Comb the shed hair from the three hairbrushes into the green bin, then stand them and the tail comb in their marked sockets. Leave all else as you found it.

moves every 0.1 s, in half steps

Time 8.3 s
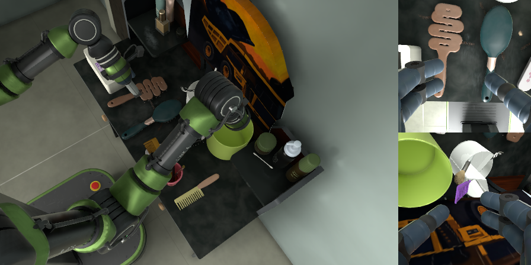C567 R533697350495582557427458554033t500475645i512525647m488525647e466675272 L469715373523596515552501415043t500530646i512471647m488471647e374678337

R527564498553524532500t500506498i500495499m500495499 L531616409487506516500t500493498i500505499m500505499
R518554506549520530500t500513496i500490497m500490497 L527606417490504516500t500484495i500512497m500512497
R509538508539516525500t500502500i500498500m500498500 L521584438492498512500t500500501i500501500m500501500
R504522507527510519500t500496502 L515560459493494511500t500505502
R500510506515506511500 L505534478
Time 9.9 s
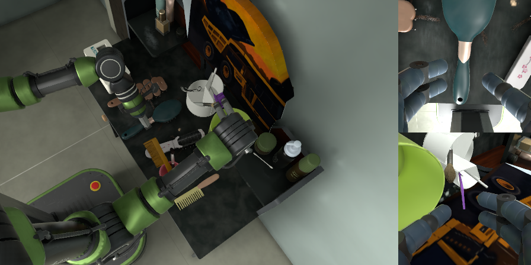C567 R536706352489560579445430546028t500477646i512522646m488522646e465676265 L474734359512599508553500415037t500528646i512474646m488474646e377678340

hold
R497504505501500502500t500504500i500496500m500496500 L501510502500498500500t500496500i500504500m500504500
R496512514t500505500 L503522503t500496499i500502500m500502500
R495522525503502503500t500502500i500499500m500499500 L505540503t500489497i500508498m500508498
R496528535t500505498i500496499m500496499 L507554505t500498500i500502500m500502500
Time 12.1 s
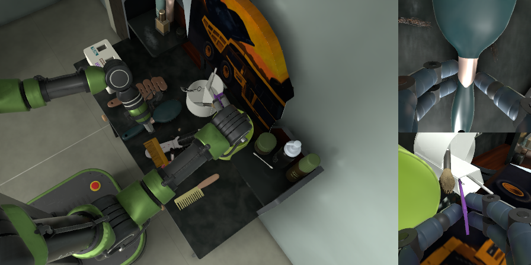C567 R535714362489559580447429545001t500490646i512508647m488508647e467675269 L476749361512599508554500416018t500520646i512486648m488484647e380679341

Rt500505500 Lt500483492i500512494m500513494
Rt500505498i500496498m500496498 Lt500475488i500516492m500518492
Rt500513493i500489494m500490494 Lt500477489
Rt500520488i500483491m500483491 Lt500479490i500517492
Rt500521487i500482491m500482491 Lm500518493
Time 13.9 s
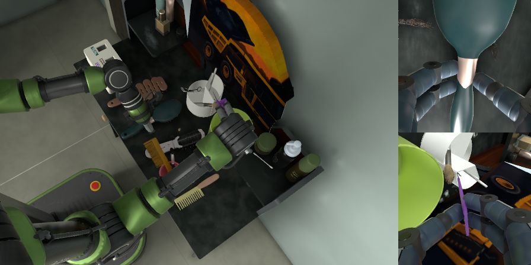C567 R536705351489559580447429545000t500493645i512506647m488506646e464676265 L476748361513598512552504415014t500517644i512486646m488485646e379679341

R501432423498500501500 L484392531603552479500
R503426417500498500500 L502368546620560475500
R509416409504480489500 L528356549627566474500
R521408401508460478500 L556350545628568476500
R540402398507442465500 L582354526630572480500
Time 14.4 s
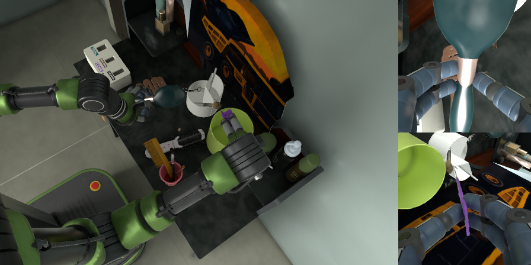C567 R538690334485559580440431540000t500493645i512506647m488506646e464677261 L478723371543561566523564426014t500517644i512486646m488485646e364677341

R556398398508432457500 L600362505629576486500
R566398398509430451500 L617378478628578494500
R569398398507430447500 L629396457627578505500
R565404401506432445500 L639420438626576517500
R559410406505436446500 L645444433625574528500
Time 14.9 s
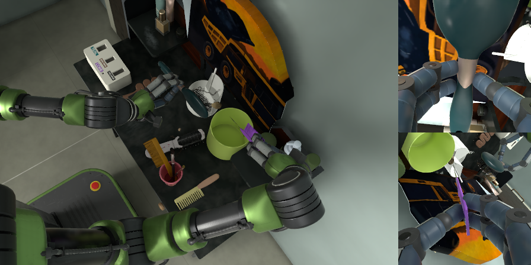C567 R549672316469561573413451505000t500493645i512506647m488506646e480673259 L500700369578504562503599489014t500517644i512487646m488485646e371678344

R544428424504450458500 L644468439619568539500
R529448447503464469500 L638488452610558544500
R514470470502478480500 L610498473586542540500
L579504488561528532500
L543502498
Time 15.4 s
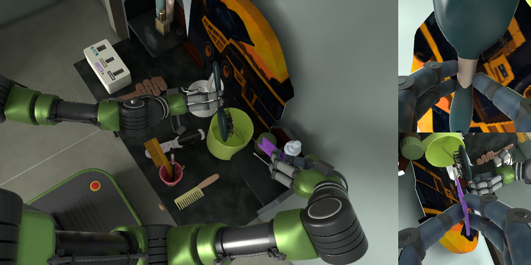C567 R557660304465568565406474476000t500493645i512506647m488506646e490669257 L529695358598497520489576564014t500517644i512487646m488485646e390679342

L518500503516506510500
hold
hold
Lt500480492i500518492m500519492
hold
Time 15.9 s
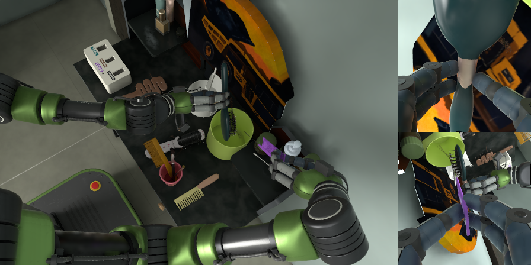C567 R557660303465568564406475476000t500493645i512506647m488506646e490668256 L532695358598500517488571570014t500517644i512487646m488485646e393678342

hold
hold
R496496501
L496498501
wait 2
R490500503500502500500
R481502505500504500500
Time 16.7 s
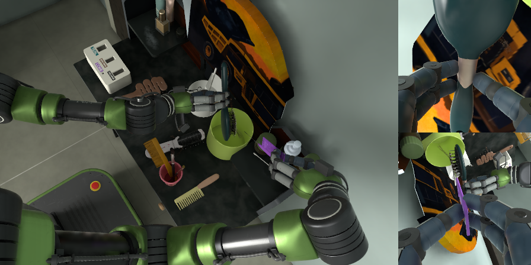C567 R557660304465568565406475476000t500493645i512506647m488506646e490669257 L532695358598500517488571570014t500517644i512487646m488485646e393678342

R468506506501510502500t500520490
R460508505500516503500
R455514506501520504500
R458518509501522504500
R467526520503518503500
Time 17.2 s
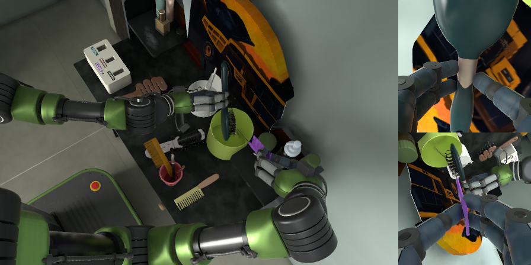C567 R549663305472567569405473487000t500492645i512506647m488506646e481672256 L532695358598500518488571570014t500517644i512487646m488485646e393678342

R476532531
R484538540
R488542544
R487546547
R487546547
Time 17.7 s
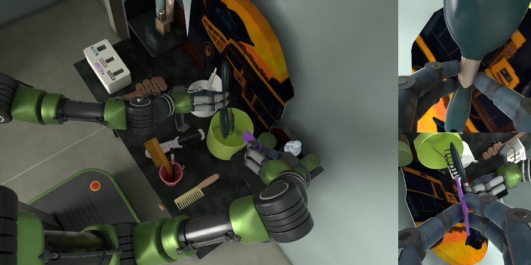C567 R547671313474566570404472490000t500492645i512506646m488506646e474675258 L532695358598501518487570570014t500518645i512489646m488484647e393678342

R486546546 Lt500479491i500515493
R486546546
R490538537 Lt500478490i500510495m500522489
R493526526
R504514517
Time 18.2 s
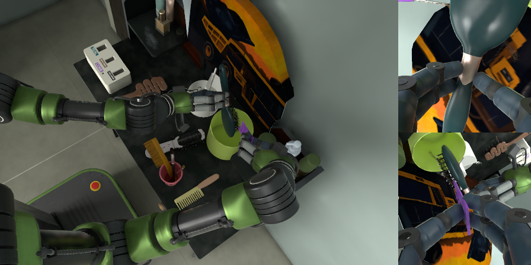C567 R545678320474566570404472490000t500492645i512506647m488506646e469676259 L532695358598500518487570570013t500517645i512490645m488484647e393678342

R515508511 L500496500498502501500
R522500508 L500494500496500508500
R526498507 L503490500494500518500
R526498507497500500500 L507488499493500529500
R525496508496500498500 L510486499492500540500
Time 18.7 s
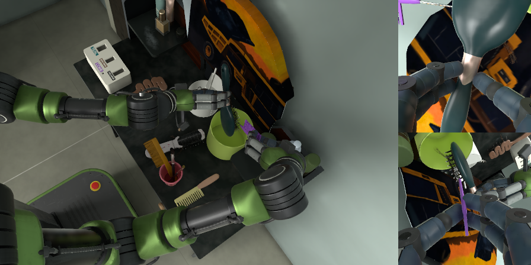C567 R550679322474567570404472490000t500492645i512506647m488506646e473675260 L533694358598512518479570568013t500517644i512490645m488484647e395678342

R518498516487500497500 L513486500492502546500
R511500525481500495500 L513488500490502550500
R500506537472500495500 L510490499489502546500
R490512547464500494500 L508492501492500540500
R484518555457502492500 L504494499495500528500i500510496m500521491
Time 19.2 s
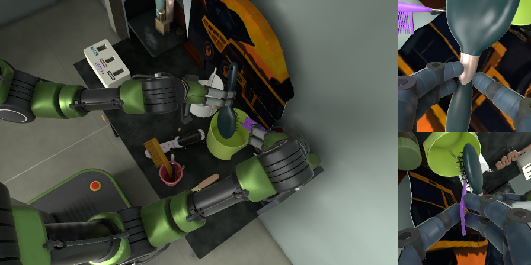C567 R552681328475578558404474495000t500492645i512506647m488505646e478673264 L535693358590542516459565564012t500517644i512490644m488485646e406676342

R482524562455502490500 L502494499497500518500
R482526562455502490500t500521488i500481489m500484492
R477530563460500492500 Li500507497m500513494
R477530556466500494500t500523487i500484492 Lt500475489i500508497m500509496
R487520537476500494500 L499500498t500489495i500508497m500505499
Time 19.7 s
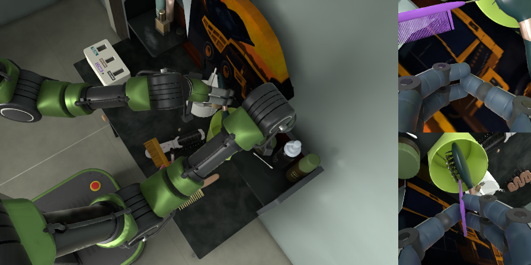C567 R549686338481592534402479502000t500491645i512505646m488504646e479671274 L536693358587547515455563563000t500504639i512497642m488498641e410675341

R493510519486502496500i500483492m500483491 Lm500506498
Lt500507506i500496504m500495505
Lt500506506i500496505m500496505
R498500501 Lt500504504i500498503m500497504
Lt500498501i500501501m500501501
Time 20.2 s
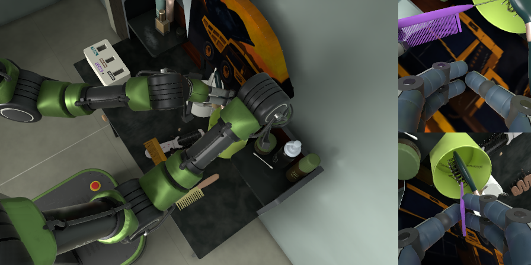C567 R549687340482594531402480504000t500491645i512505646m488504645e479670277 L536693358587547515455563563000t500510645i512495646m488494647e410675341

Lt500496500
Lt500496498i500504498m500504498
R497498500 Lt500488493i500510495m500511495
Lt500481489i500517492m500517492
Rt500521488i500482490 Lt500484492i500513494m500513494
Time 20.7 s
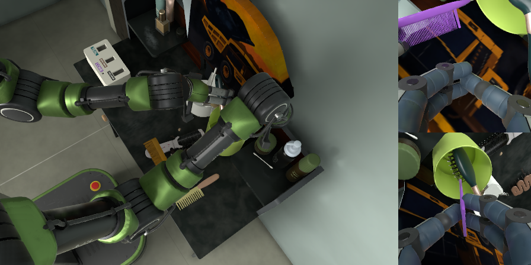C567 R549687340482594530402480504000t500491645i512505646m488504645e479670277 L536693358587547515455563563000t500504643i512499645m488499645e410675341

Lt500492496i500507497m500507497
Lt500499500i500501500m500501500
Lt500502501i500499501m500498501
Li500499500
Lt500501500
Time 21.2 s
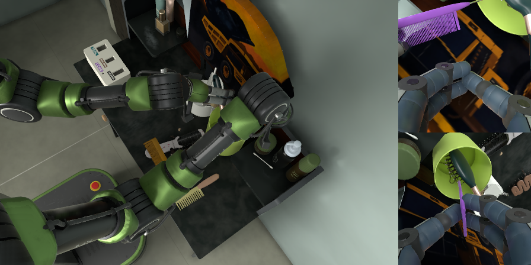C567 R549687340482594530402480504000t500491645i512505646m488504645e479670277 L536693358587547515455563563000t500506644i512498646m488497646e410675341

hold
hold
hold
Lm500501500
Rt500521489m500482490 Lt500499500
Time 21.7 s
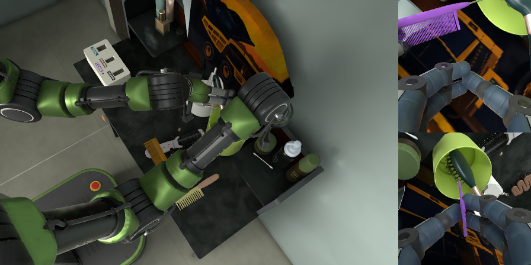C567 R549687340482594530402480504000t500491645i512505646m488504645e479670277 L536693358587547515455563563000t500506644i512497646m488497646e410675341

Li500501500
hold
Lm500501499
L497500500500498500500m500500499
L491508502500492497500t500505501i500494501m500494501
L485518504500484494500t500514502i500486501m500486501
L475536508501470492500t500517501i500481500m500481500
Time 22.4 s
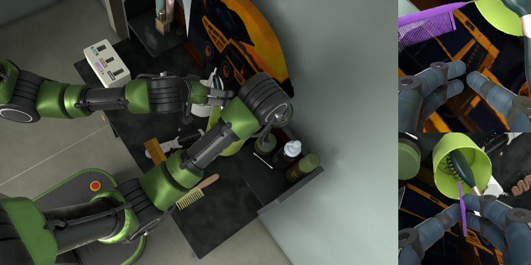C567 R549687340482594530402480504000t500491645i512505646m488504645e479670277 L534695359587546520453563561008t500514646i512490647m488489647e410675341

L468550511501458489500t500515500i500482500m500483500
L462560514503450487500t500509500
L459564516503446485500
L460562515503448485500i500498500
L462556514503452485500m500499500
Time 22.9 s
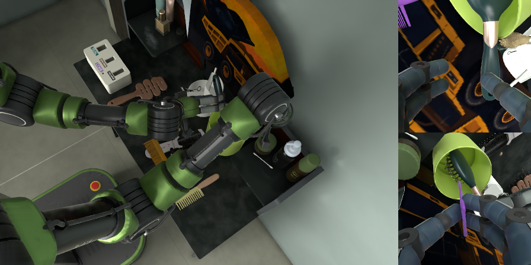C567 R549687340482594530402480504000t500491645i512505646m488504645e479670277 L527707362579537549441568544034t500526646i512475646m488476647e408676339

Rt500520490i500482490 L469542510504462489500
L478530508502472493500
hold
hold
hold
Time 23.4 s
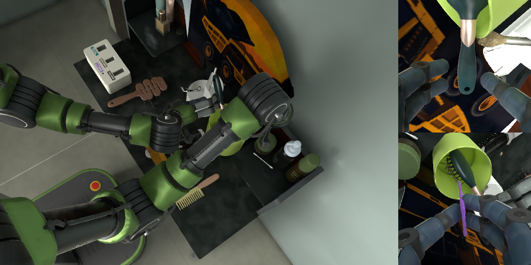C567 R549687340482594530402480504000t500491645i512505646m488504645e479670277 L524712364572534561438570535034t500526646i512475646m488475647e410675338

hold
L497500500t500499500m500501500
L503504500499494498500t500498500i500501500m500502500
L511510501497486500500t500494498i500504499m500505499
Rm500481489 L525518505496478501500t500498500i500501500m500501500
L533524509494474502500t500495498i500504499m500504499
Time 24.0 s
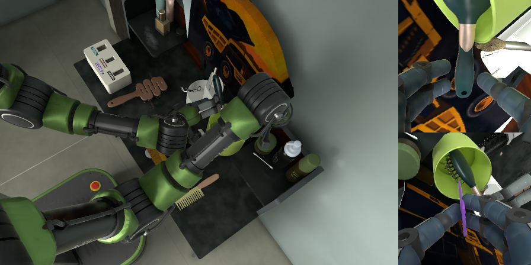C567 R549687340482594530402480504000t500491645i512505646m488504645e479670277 L526713364568534565436570531028t500522645i512477646m488478646e414674337

L536526514494480502500t500502501i500500501m500499501
L535526517
L527520517
L517514511
L508508506
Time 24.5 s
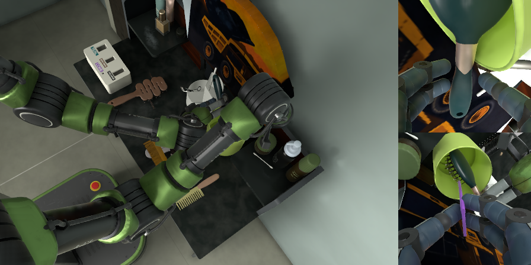C567 R549687340482594530402480504000t500491645i512505646m488504645e479670277 L533719367562537569433570523030t500524646i512477647m488477647e425669336

hold
L500500503
hold
hold
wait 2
L497498500t500495500i500505500m500505500
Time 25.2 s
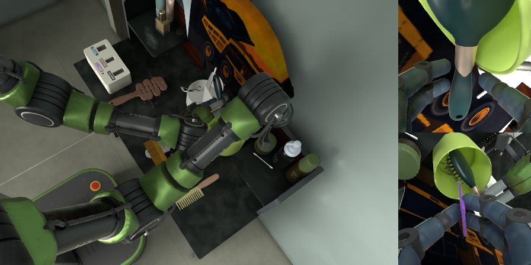C567 R549687340482594530402480504000t500491645i512505646m488504645e479670277 L533719368562537569433570523030t500524646i512477647m488477647e426668336

Li500506500m500506500
Lt500495500i500506500m500506500
Rt500519491i500481490 Lt500495500i500506500m500501499
Lt500495500i500506500
Lt500496498i500504498m500506498
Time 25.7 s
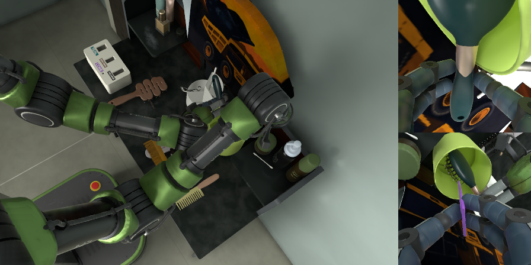C567 R549687340482594530402480504000t500490645i512505646m488504645e479670277 L533719367562537569433570523019t500517646i512483648m488480647e426668336

Lt500488494i500511495m500514495
Lt500480490i500517492m500520493
Lt500478489i500518492m500520492
Lt500479490
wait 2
R498498501502500499500
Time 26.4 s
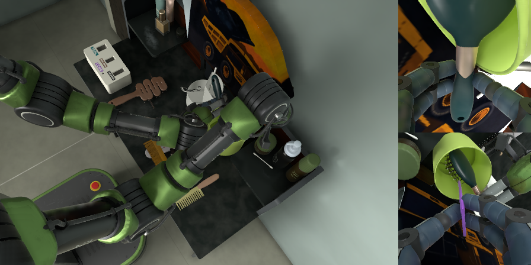C567 R549687340482594530402480504000t500490645i512505646m488504645e479670277 L533719368562537569433570523016t500516644i512484646m488482646e426668336

R501498504503500495500
R505498506506500492500 L498492501
R508498509508500488500 L497486503501504502500
R508498509507500489500 L497476505504510505500
R505498509506500492500i500482490m500480488 L495468507506516508500
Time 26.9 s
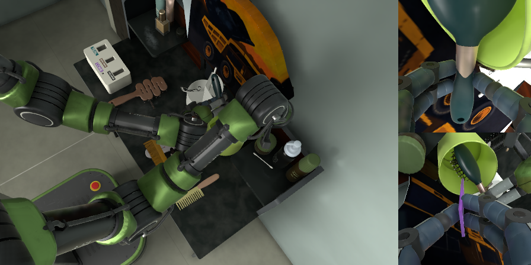C567 R550687341487593534401485503000t500490645i512504645m488504645e478671276 L533718368563537569432569525016t500516644i512484646m488483646e425669337

L498462507508522509500
L501460504509526511500
L504460502509530511500
L506458498509530511500
Ri500484492m500482489 L507456496509530511500i500516493m500516494
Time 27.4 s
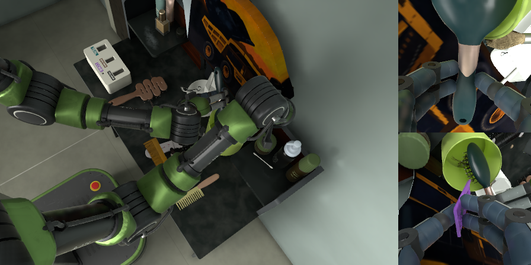C567 R552686341489593535401487503000t500489646i512503645m488502644e478671276 L532712370570540560431561539016t500519645i512486646m488485646e420671339

L512452495511530509500
L513448494509528508500t500475489i500512495m500511496
Rt500525486i500486493m500487494 L516446491509526508500t500473488m500508497
L518444490507522505500i500511495m500510495
L521444488505518503500
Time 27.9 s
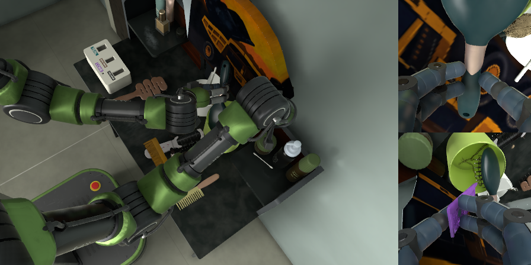C567 R552686341490593535401488503000t500487646i512501644m488500642e478671275 L534706371575542551434554553014t500524646i512492644m488494643e417673340

L523444484m500506497
L512462495t500490496i500506498m500505499
R497498500t500524488i500484492m500484492 L509470498t500512506i500491505m500491505
Lt500507506i500496505m500495505
Lt500505505m500497504
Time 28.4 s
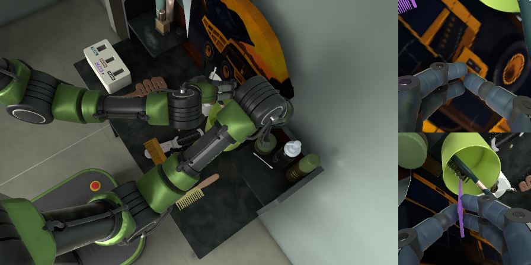C567 R551687342489593535401487503000t500489645i512503645m488502645e478671276 L538697369578542547437552558000t500510643i512492645m488492645e419672339

Li500502501m500502501
Lt500497501i500504500m500504500
L494500500499498498500t500506500i500492500m500493500
L486506496495494494500t500515500i500483500m500483500
L475514492493484488500t500517500i500481500m500481500
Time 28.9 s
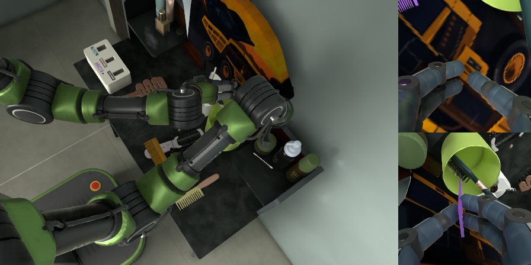C567 R551687342489593535401487503000t500489646i512503645m488502645e478671276 L537697369578542547437553557011t500515646i512488647m488488646e419672339

L462524485488470479500
Rt500523488i500483491m500483491 L452532483485458473500i500493500
L451540481487448472500
L452546486492444475500
L454550489499442480500
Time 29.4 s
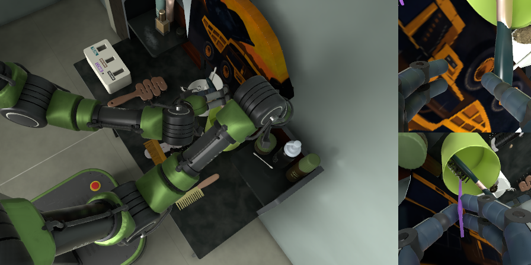C567 R551687342489593535401487503000t500489646i512503645m488502645e478671276 L530702366570535562435566537035t500527646i512474647m488475646e417672337

L458548493503446485500
L466538497504458489500
L473526499505470493500
L483514501
L490506501
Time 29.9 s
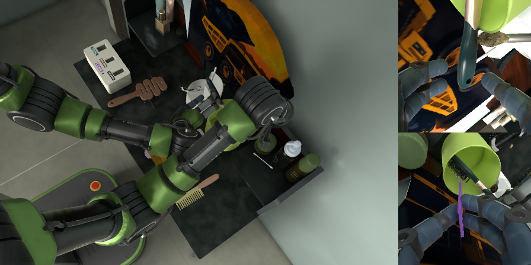C567 R551687342489593535401487503000t500489646i512503645m488502645e478671276 L523711366550528582433572517036t500527646i512474647m488474646e422670334

hold
Rt500522489m500483490
hold
hold
L504504502497500500500t500498500i500501500
L509508505497498500500t500495498i500503499m500503499
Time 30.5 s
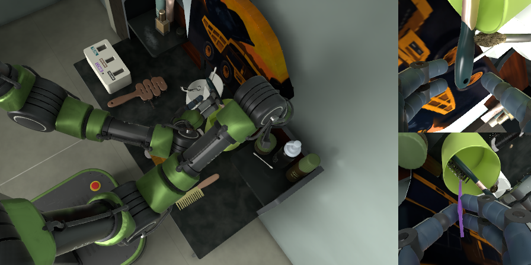C567 R551687342489593535401487503000t500489646i512503645m488502644e478671276 L523712366549528582432572516035t500526646i512474647m488474646e423670334

L520516512496496501500t500498500i500502500m500502500
L527520517497496503500t500496499i500503500m500503500
L531522521t500501501i500501501m500501501
Rm500482489 L526522522
L521516519
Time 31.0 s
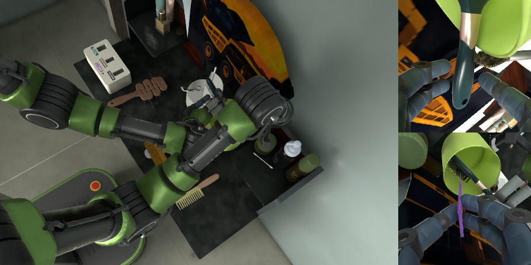C567 R551687342489593535401487503000t500489646i512503645m488502644e478671276 L528715369547529583431571514030t500524645i512477647m488477647e430666334

L512512514
L506506508
hold
hold
hold
